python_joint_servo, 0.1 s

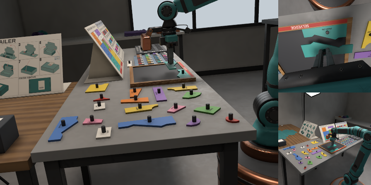R joints 1 -14 121 0 72 -22, 502 -10 82, 1 1 -100, -34 94 0, 11. Camera 378 1248 331, 21 -93 -30, -98 -19 -9
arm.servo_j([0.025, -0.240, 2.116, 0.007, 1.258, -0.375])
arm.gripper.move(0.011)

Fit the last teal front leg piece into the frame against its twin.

arm.servo_j([0.043, -0.247, 2.144, -0.001, 1.242, -0.392])
arm.gripper.move(0.000)
